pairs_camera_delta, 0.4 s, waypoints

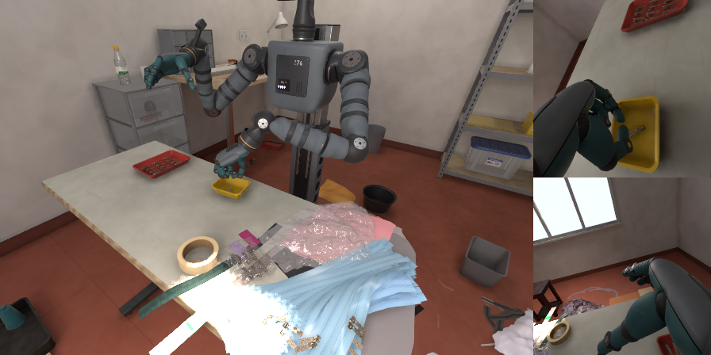R -274 -274 711, 22 91 -35, -87 2 -49, 96, tips 15 -12 123, 21 106 124, 4 106 125, -13 107 122, -28 104 102. L -116 7 774, -3 85 52, 100 -1 7, 0, tips 17 -35 106, 19 -55 108, 7 -45 65, -10 -42 57, -22 -41 52. Camera 464, 2 -85 -53

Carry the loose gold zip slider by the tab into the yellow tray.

R: position x=+0 y=+0 z=+0 rotation rx=+0.0 ry=+0.0 rz=+0.0 | L: position x=+21 y=-56 z=-23 rotation rx=-5.7 ry=-6.5 rz=+10.3 grip=+19 thumb thumb_x=+0 thumb_y=+12 thumb_z=+1 index index_x=-2 index_y=-15 index_z=+0 middle middle_x=+0 middle_y=+1 middle_z=+9 ring ring_x=+0 ring_y=+2 ring_z=+6 little little_x=+0 little_y=+1 little_z=+4
